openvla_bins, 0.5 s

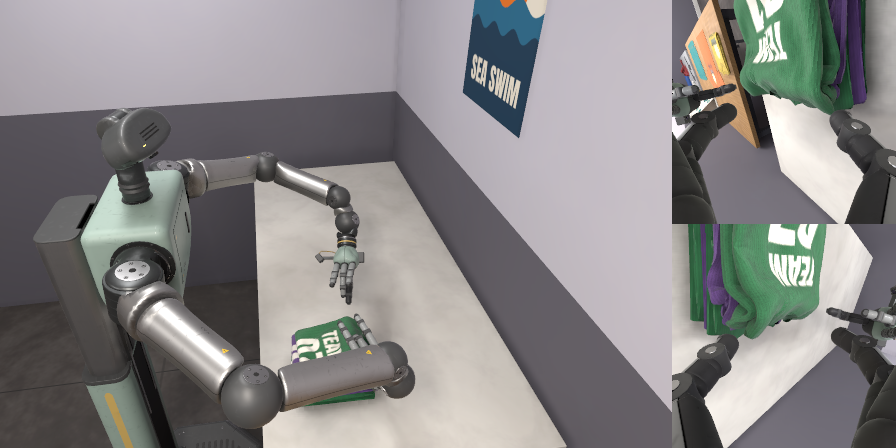R 65 340 1218, -26 9 96, -34 -94 0, 79, tips 0 -49 145, 23 103 129, 0 48 146, -23 102 129. L 30 212 1427, -2 94 -35, 18 35 92, 80, tips 0 49 145, 23 -102 130, 0 -48 147, -23 -102 129. Base. Camera 1939, -1 -84 -54

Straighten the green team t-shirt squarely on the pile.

128 140 138 138 147 164 161 128 128 128 128 128 128 128 128 128 128 128 128 128 141 133 110 89 121 160 128 128 128 128 128 128 128 128 128 128 128 128 128 128 128
